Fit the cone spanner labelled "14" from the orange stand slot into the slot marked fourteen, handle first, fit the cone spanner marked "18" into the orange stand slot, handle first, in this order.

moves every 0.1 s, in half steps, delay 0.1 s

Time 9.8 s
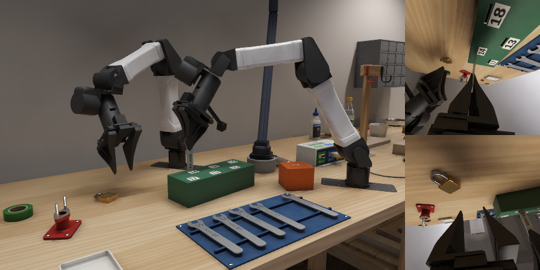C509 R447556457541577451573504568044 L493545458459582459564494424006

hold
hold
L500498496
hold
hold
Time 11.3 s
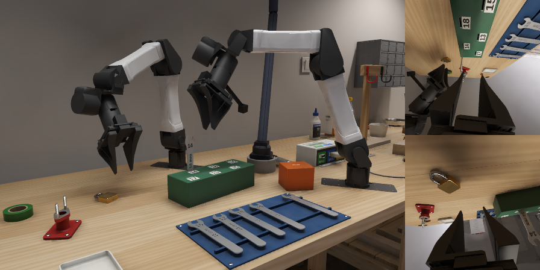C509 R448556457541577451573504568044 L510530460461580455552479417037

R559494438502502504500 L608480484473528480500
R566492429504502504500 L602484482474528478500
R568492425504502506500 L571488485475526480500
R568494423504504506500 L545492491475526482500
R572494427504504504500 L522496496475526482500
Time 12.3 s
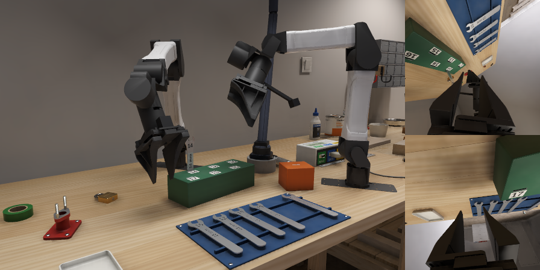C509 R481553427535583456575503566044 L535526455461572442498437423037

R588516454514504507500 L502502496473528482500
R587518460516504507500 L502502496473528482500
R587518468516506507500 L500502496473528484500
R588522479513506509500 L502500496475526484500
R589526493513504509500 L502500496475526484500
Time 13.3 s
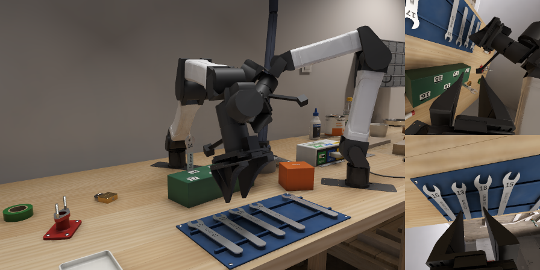C509 R523561415524592469579500561044 L535529453453560435447422466037

R525516508 L502498500479520488500
L502498500484514493500
R504510504504502502500 L502496500492508495500
R500510502 L502496500
hold
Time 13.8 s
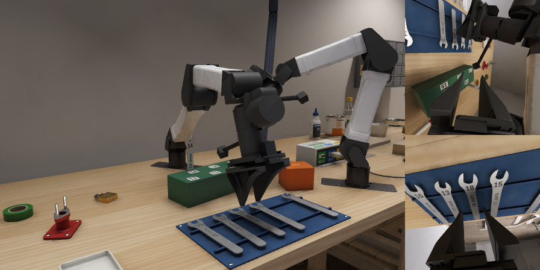C509 R529562416523593471580500561044 L535530453449556435435425486037

hold
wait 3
R506514494502502498500
R513522489500500496500
R517530483500500494500
R518534479500502494500
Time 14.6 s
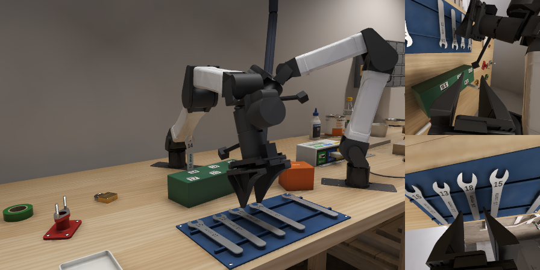C509 R530564416523593471580499560044 L535530453449556435435425486037

R521538484
R515536483
R513530487
R513522489
R511514493
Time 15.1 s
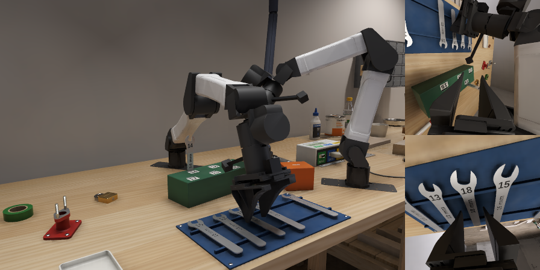C509 R532571413525593471580497560044 L535530453449556435435425486037

R508510495498500498500
R508508495498500498460
R506510498500500498460
R506510502502500498463
hold
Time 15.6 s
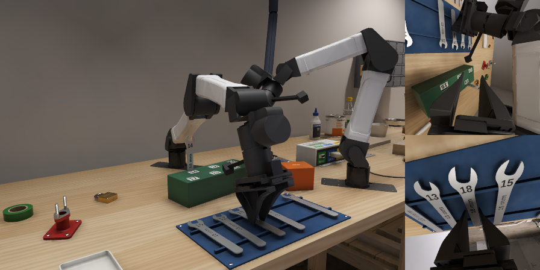C509 R532571412526592470580497560019 L535530453449556435435425486037

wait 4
R506496502
R506482502504500498500
R500464502504504496500
R496456504507510492500
R491458515511518487500
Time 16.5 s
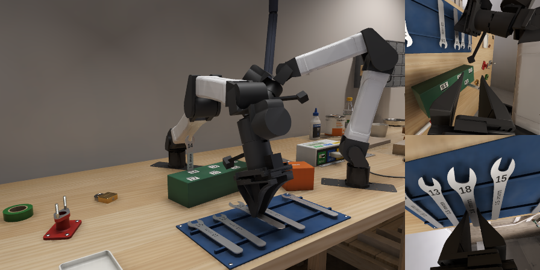C509 R532566412526592471581496559019 L535530453449556435435425486037

R482466523517524483500
R478468522518530479500
R480458523516532477500
R486448523514532477500
R492444521512530475500
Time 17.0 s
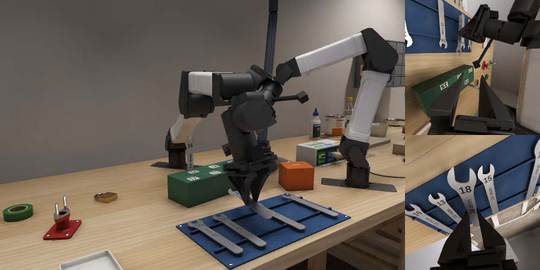C509 R528561417533592478590477538019 L535530453449556435435425486037

R490446523512530475500
R488452525514530477500
R486456525514532477500
R486458525514532475500
R484456525514532475500
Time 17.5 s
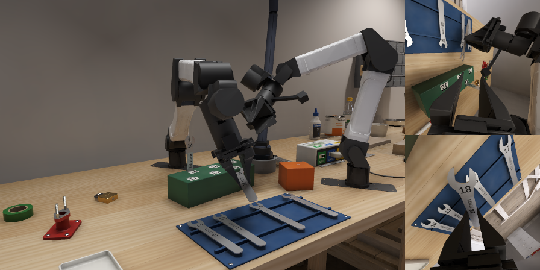C509 R525553423544588481590458510019 L535530453449556435435425486037

R486454523514530475500
R486454523514530477500
R488456523514530477500
R491460517509524481500
R495468512505516484500
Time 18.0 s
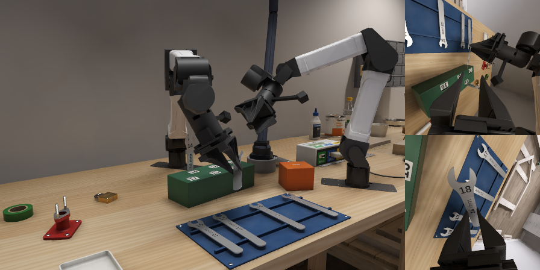C509 R522547430553583483580444480019 L535530453449556435435425486037

R498476504501510490500
hold
hold
hold
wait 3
L495510492500502500491
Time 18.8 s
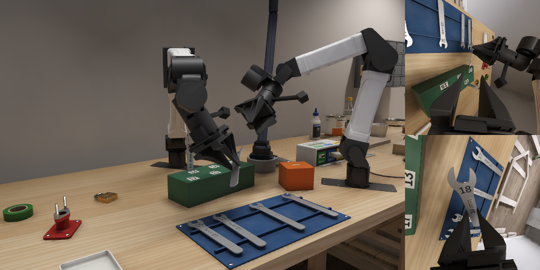C509 R521546431556581482577442474019 L535530453449556435435425486037

L485522483502502498500
L474538472504502498500
L467548463506502500500
L465556457506502498500
L465554459504502498500
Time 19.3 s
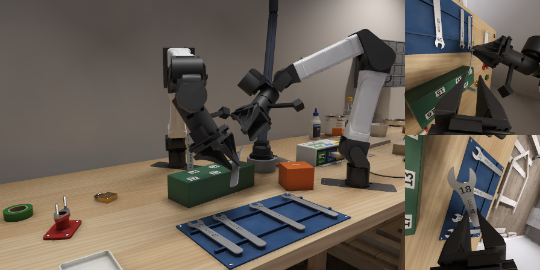C509 R521546431556581482577442474019 L530536447448558437436425484028

L467546461
L472540468502502500500
L476534470
L480530476502502498500
L487524485
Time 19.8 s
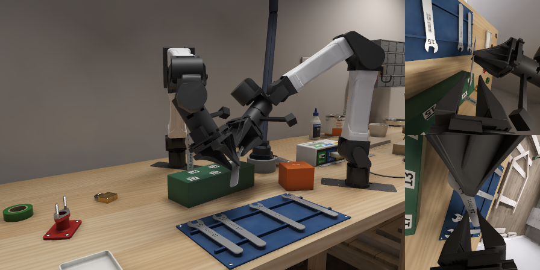C509 R521546431556581482577442474019 L523544439447558438436425483028

L492518493
hold
L496510498
hold
L498510498500502500473
hold
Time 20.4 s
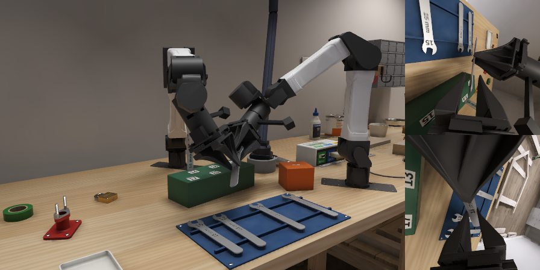C509 R521546431556581482577442474019 L522546438448559438436425483028

hold
R502482500
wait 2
R500486500496502496525
R498488500498502498500 L500506496
R498486502498500498500
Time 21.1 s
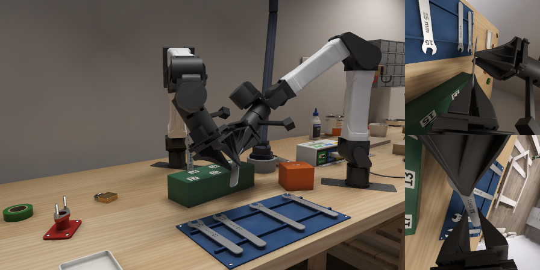C509 R521546431556581482577441474034 L522546438447559438436425483001

R494478502
R482462503496498498500 L500506498
R470446500494500500500 L502504498
R459442489488502499500 L506496504504498502500
R452448474482504497500 L511486513510496505500
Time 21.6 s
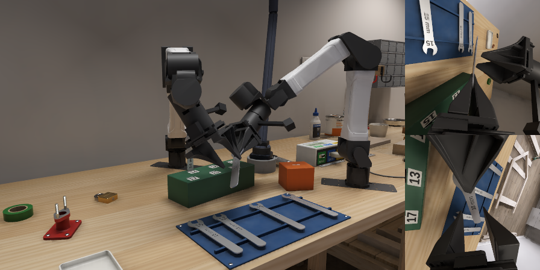C509 R518542431556581482577442474044 L522546438448559439436425483001

R447462458476506496500 L529474520517490507500
R450474448474508498500 L540456533523484512500
R459480453476506498500 L547448542529480516500
R471480464480504498500 L551450544533480517500
R484484475 L557454544533478515500
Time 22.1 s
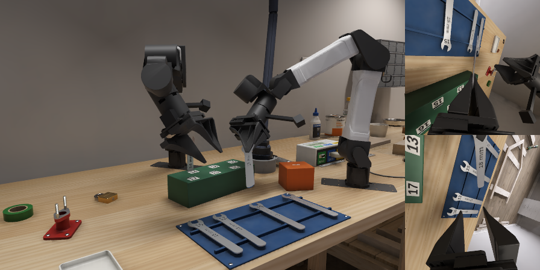C509 R506538423555578469575438478044 L531543443452567443440428465001

L561456547533478513500
L559458549533478513500
R498494494494498498500 L557460548535478513500
L551460546535478515500
L549462542533478515500
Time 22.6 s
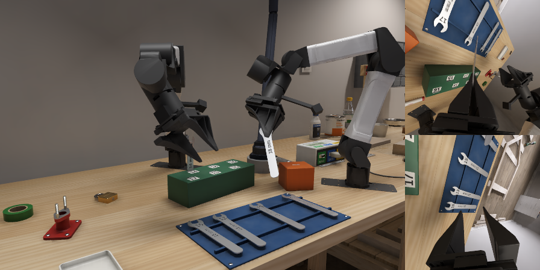C509 R505536420555576465575437480044 L546536453457578454455437436001

L549464542533478513500
L551464542533478513500
L551462542535478513500
L549464540535478513500
L543468535535476513500
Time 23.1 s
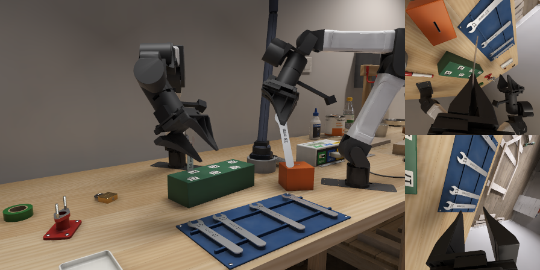C509 R505536420555576464575436480044 L558529463458585468475455414001

L540472527533476513500
L534476523533476513500
L531478518533476515500
L521490516533476515500
L511502513531478514500
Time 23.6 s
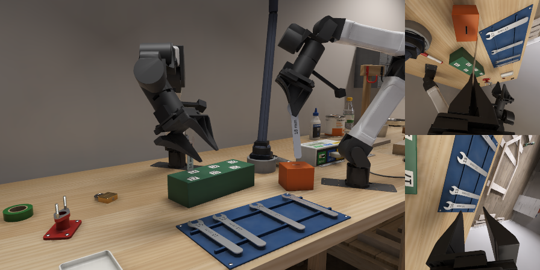C509 R505536420555576464575436480044 L568525469456588485495481402001

L505514508525482510500
L502518504517486507500
hold
hold
hold
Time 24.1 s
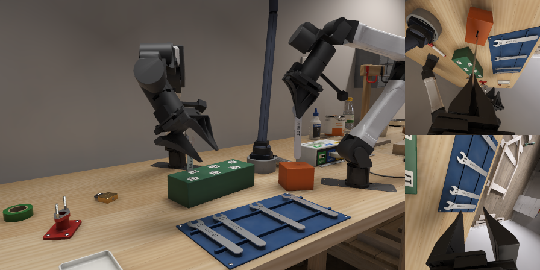C509 R505536420555576464575436480044 L570527471453588494509498400001

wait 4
L494506500502500504500
L496514500
L498520502502502504500
L496520502500504504500
L494518502500502504500
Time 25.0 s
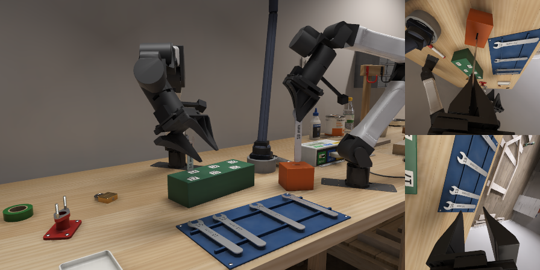C509 R505536420555576464575436480044 L571530471452588494509498400001

L494516500500498504500
L494516502
L498520504
L498518504498500500500
L498510502
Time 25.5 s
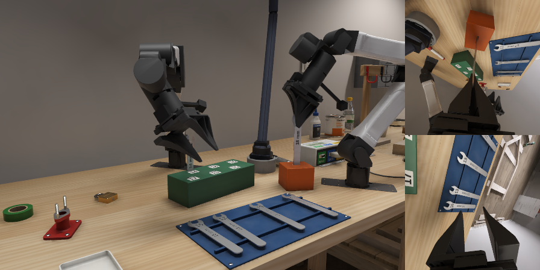C509 R505536420555576464575436480044 L570534471452587494509498400001

L498506502
hold
hold
hold
L496510500500500502500
L494518498
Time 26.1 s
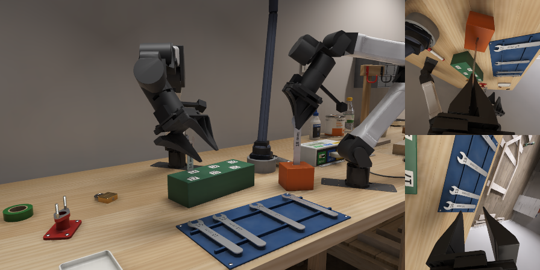C509 R505536420555576464575436480044 L570535471452587494509498400001

L494532498502502502500
L494540498
L496546498
L496542500
L498534500
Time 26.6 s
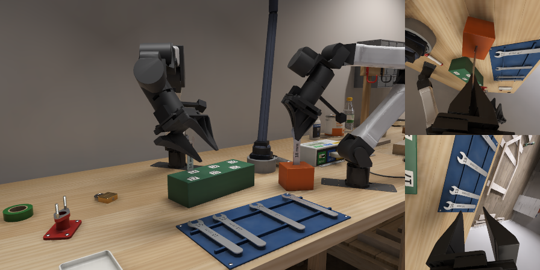C509 R505536420555576464575436480044 L570544471452588494508498400001

L498526498500502504539
L496514500
L498514500
hold
hold
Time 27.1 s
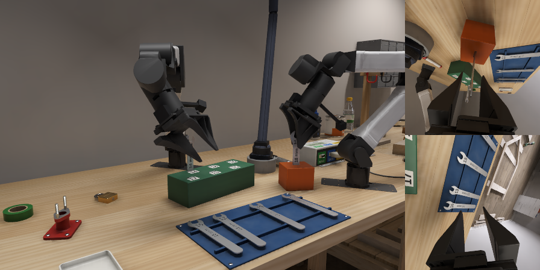C509 R505536420555576464575436480044 L570548471451587494508498400040

hold
hold
hold
hold
L504488498
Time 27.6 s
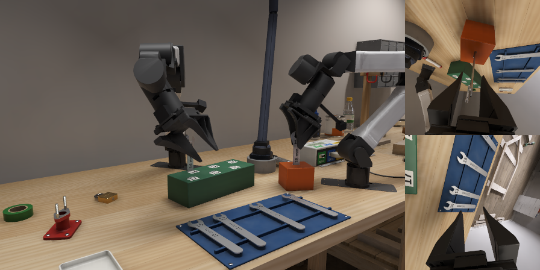C509 R505536420555576464575436480044 L570548471451587494508498400040

L510470499
L516444501500500500500
L514428503500498502500
L512422495498494504500
L507428481495490508500
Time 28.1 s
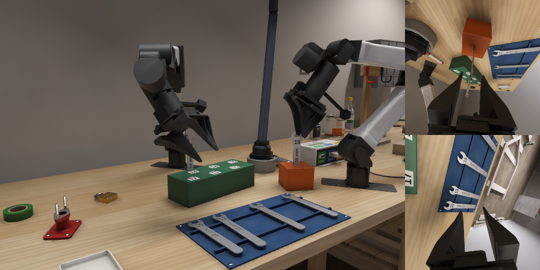C509 R505536420555576464575436480044 L573538470451587494509498400040

L491434461495482514500
L476440446493474519500
L472444440490472521500
L474448440490472521500
L480458448493476517500
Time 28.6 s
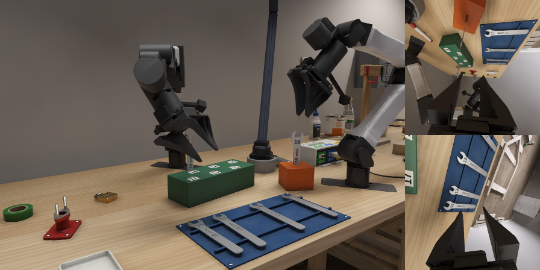C509 R505536420555576464575436480044 L569524461442579481527496404040

L483466461495482516500
L488478475495490510500
hold
L494488494
hold
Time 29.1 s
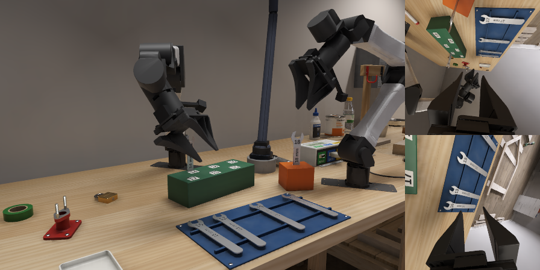C509 R505536420555576464575436480044 L567520455439575473537497407040

hold
hold
hold
hold
hold
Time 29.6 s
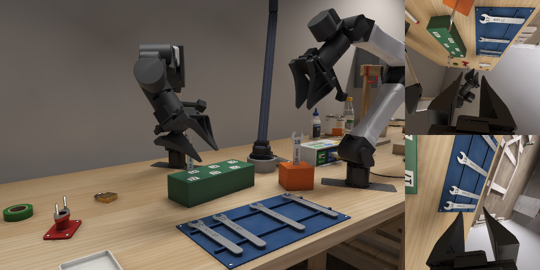C509 R505536420555576464575436480044 L567520455439575473537497407040

hold
hold
hold
hold
hold
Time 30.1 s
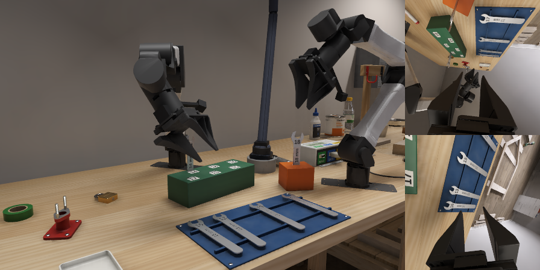C509 R505536420555576464575436480044 L567520455439575473537497407040

done
